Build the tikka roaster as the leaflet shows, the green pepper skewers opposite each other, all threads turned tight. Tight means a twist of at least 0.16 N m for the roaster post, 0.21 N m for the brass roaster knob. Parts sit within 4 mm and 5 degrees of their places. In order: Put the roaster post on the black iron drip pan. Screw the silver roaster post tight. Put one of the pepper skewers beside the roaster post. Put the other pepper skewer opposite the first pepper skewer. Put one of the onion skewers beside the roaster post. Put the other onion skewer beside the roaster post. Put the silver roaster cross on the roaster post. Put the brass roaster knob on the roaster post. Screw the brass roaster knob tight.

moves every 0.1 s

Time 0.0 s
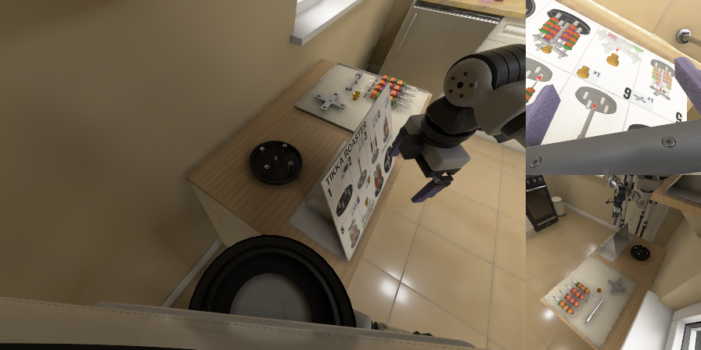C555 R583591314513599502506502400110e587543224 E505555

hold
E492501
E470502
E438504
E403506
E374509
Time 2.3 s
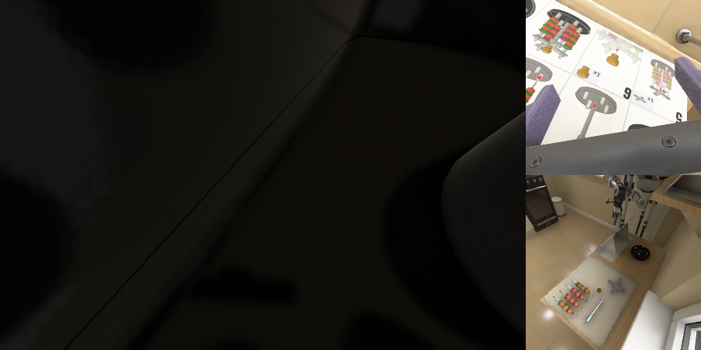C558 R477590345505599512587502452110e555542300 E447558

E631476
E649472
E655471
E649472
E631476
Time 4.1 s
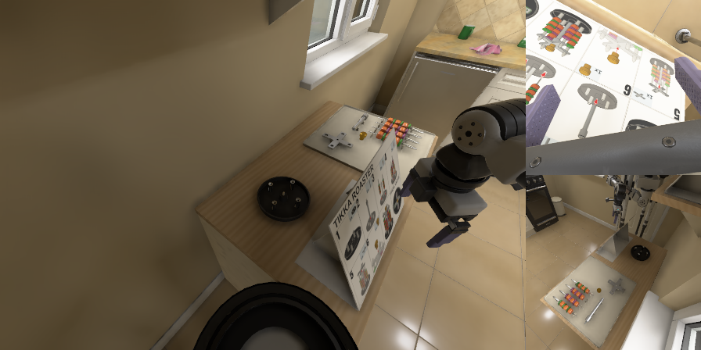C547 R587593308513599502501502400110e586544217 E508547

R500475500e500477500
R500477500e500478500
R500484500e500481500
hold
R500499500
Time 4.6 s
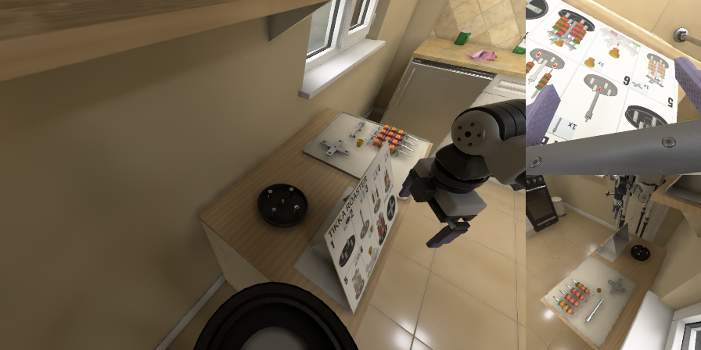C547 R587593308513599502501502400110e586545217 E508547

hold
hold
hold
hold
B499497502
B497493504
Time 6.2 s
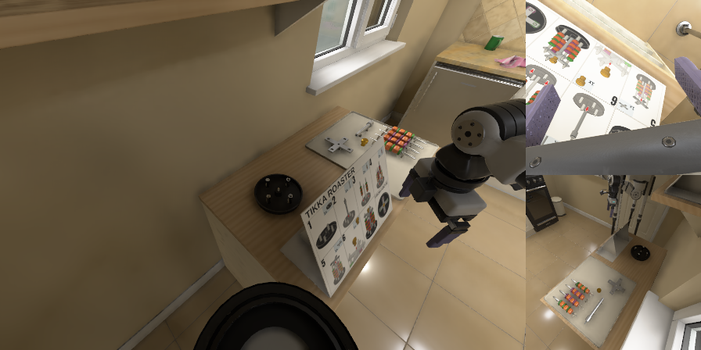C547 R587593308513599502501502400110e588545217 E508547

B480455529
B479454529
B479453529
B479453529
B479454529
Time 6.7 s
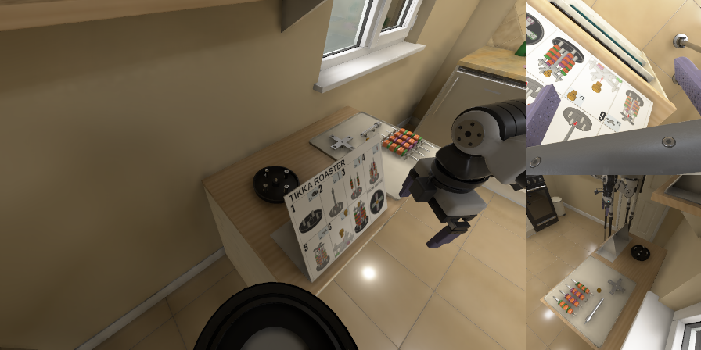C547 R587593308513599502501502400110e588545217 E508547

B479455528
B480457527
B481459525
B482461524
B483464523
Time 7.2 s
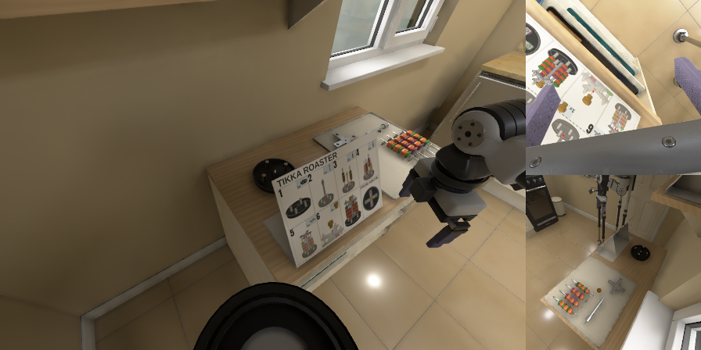C547 R587593308513599502501502400110e586545217 E508547

B485467521
B486471518
B488475515
B490479513
B493483511
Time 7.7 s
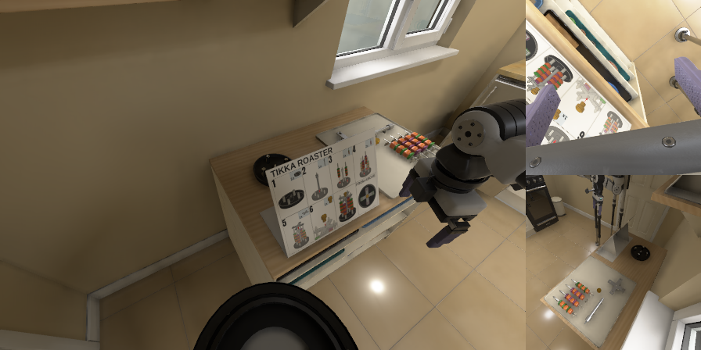C547 R587593308513599502501502400110e587545217 E508547

B495488508
B497493504
hold
B500498501
B502495501
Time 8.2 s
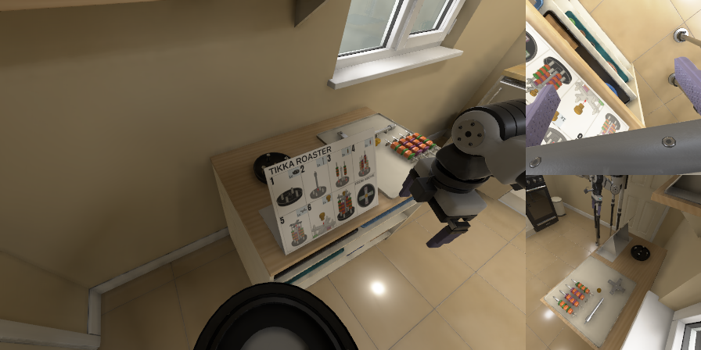C547 R587593308513599502501502400110e586545217 E508547

B504491501
B507488501
B508485502
B510482503
B511479504
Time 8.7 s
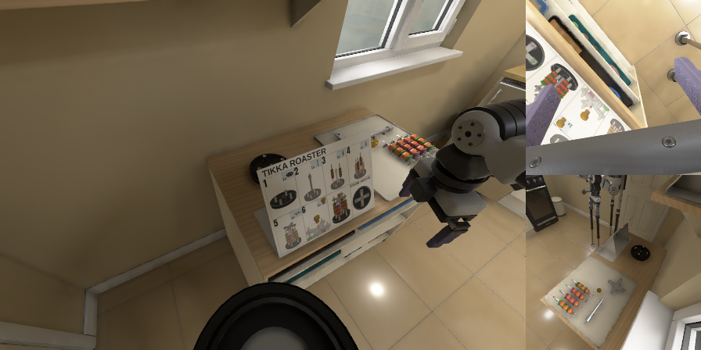C547 R587593308513599502501502400110e586545217 E508547

B513476504
B515473504
B516471504
B517469505
B519466505
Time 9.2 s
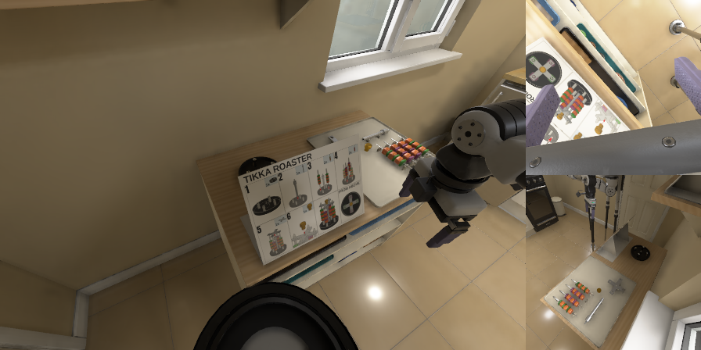C547 R587593308513599502501502400110e586545217 E508547

B520463505
B521461506
B522460506
B523459506
B524457506
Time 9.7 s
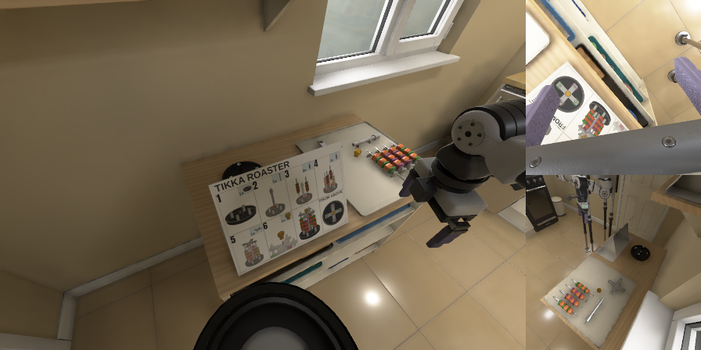C547 R587593308513599502501502400110e586545217 E508547

B525455507
B526454507
B526453507
B526453507
B526453507
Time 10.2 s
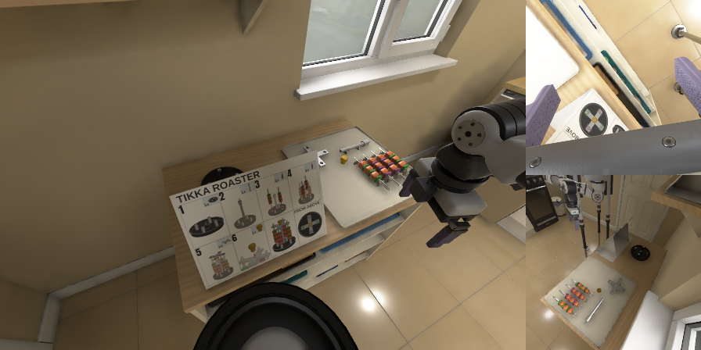C547 R587593308513599502501502400110e586545217 E508547

B526452507
B526452507
B526452508
B526453507
B526454507
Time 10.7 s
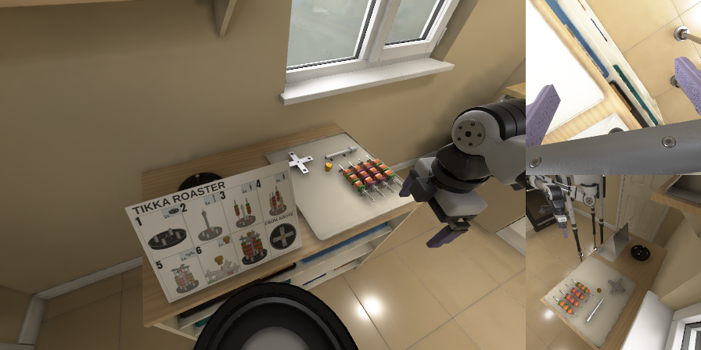C547 R587593308513599502501502400110e588545219 E508547

B525455507
B524456507
B523457506
B523459506
B522461506
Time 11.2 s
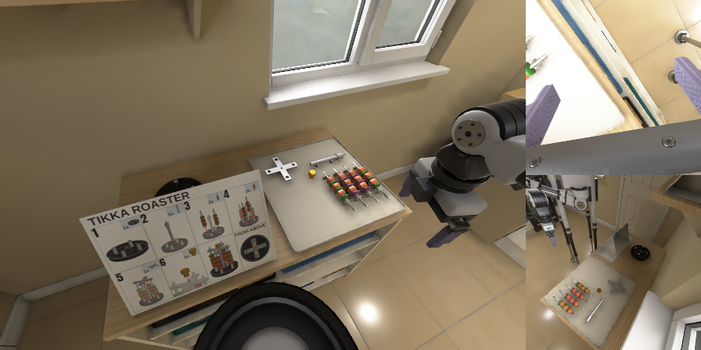C547 R587593308513599502501502400110e586545218 E508547

B521463506
B519465505
B518467505
B517469505
B516472504
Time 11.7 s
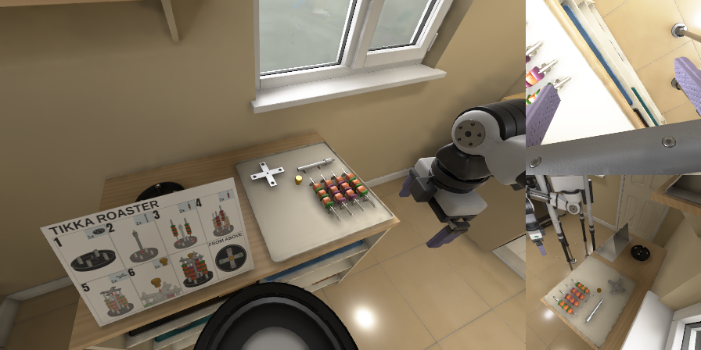C547 R587593308513599502501502400110e586545217 E508547

B514475504
B512478503
B510480503
B509483502
B507487502
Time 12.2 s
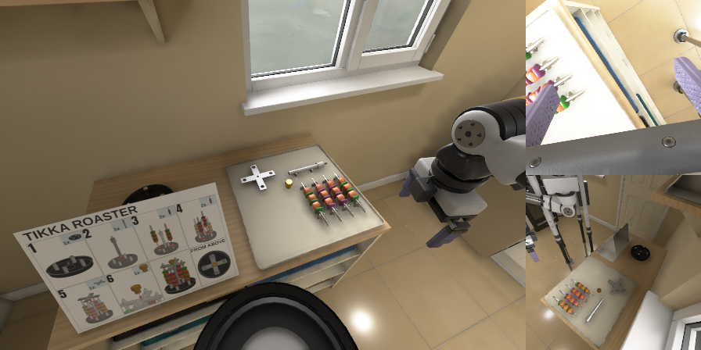C547 R587593308513599502501502400110e586545217 E508547

B506490502
B504493501
hold
hold
hold
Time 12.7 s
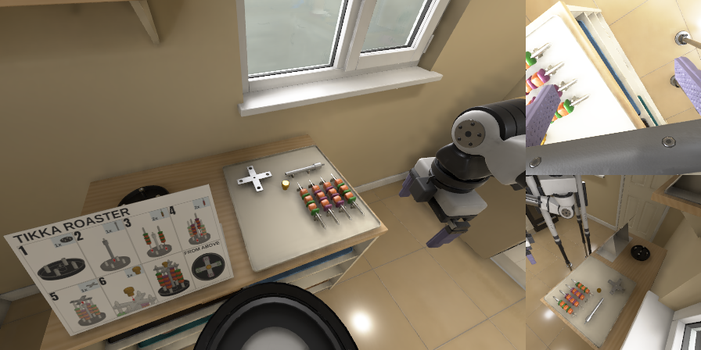C547 R587593308513599502501502400110e586545217 E508547

hold
hold
hold
hold
R494507514500499502490
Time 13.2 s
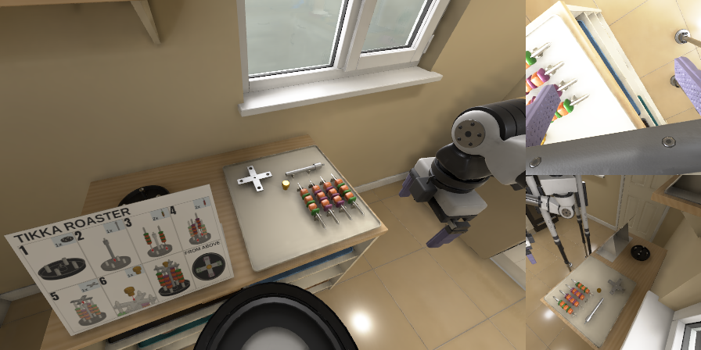C547 R587593308513599502501502400110e586545217 E508547

R489515530499497503476
R483522545499496505500e515506547
R480526552499495506463e514509555
R478527555499495506500e512513560
R478528556499495506476e508515561
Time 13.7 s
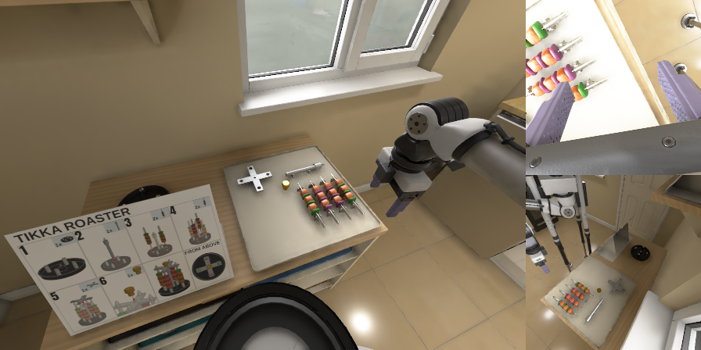C547 R579604329504600500507500400073e593549241 E508547

R477528556499495506500
R477528556499494506491
R477528556499494506500e496523559
R478528557499495506494e491522558
R478528557500495506500e486521558
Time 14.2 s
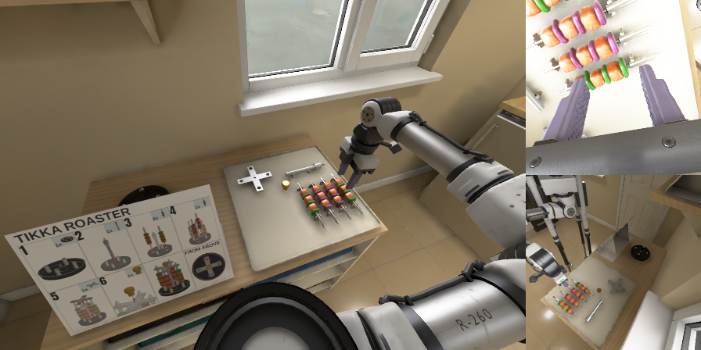C547 R567618358493600497517498401048e592560272 E508547

R478528556500495506496e482522556
R478528556499495506500e477522554
R478528556499495506500e471525557
R478528556499494506500e465524555
R479527554500495506500
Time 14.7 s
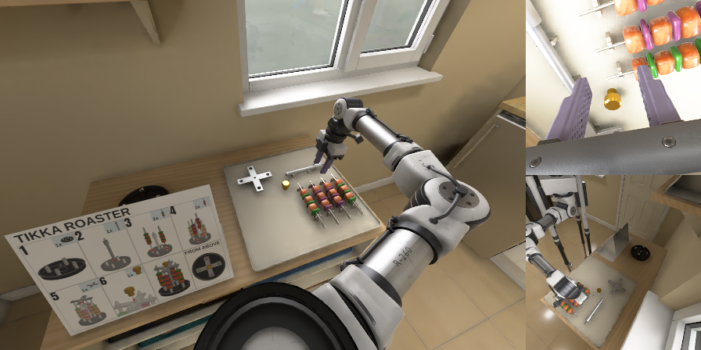C547 R556632387482598493526498404044e578571302 E508547

R481524549500496505500
R484521541500496504497
R489515529500497503500
R494510519
R498504509501499501500
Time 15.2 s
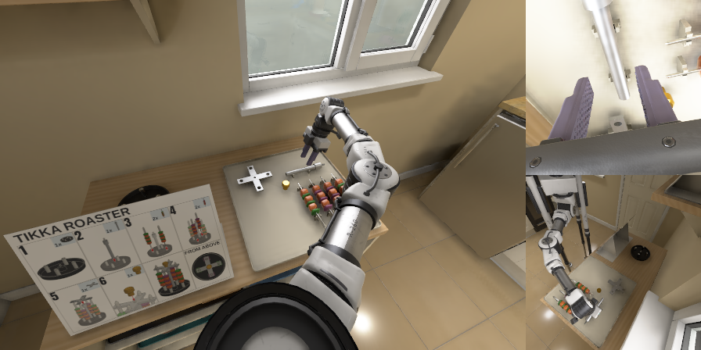C547 R549641406476597491532499405041e559579321 E508547

hold
hold
hold
hold
hold
R497512497
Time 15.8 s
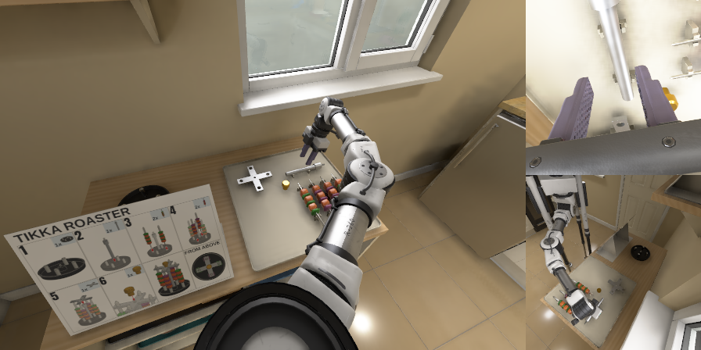C547 R549642406476597492533500406041e558579322 E508547

R494523494e506507495
R492529493
R494525495500501499500
R494522497
R495517498500500500460
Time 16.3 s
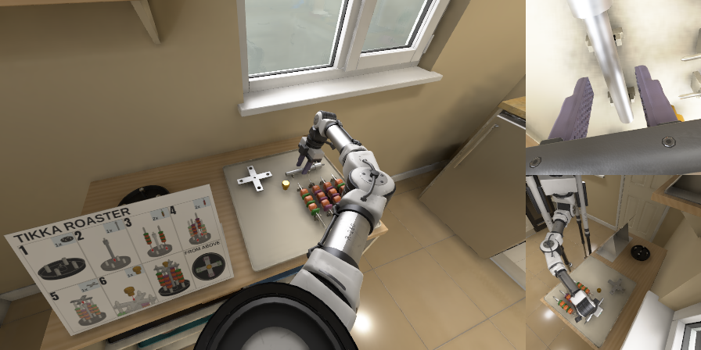C547 R546654404476597492532500405041e560585320 E508547

R497510499
R499504499
R500501500
hold
hold
hold
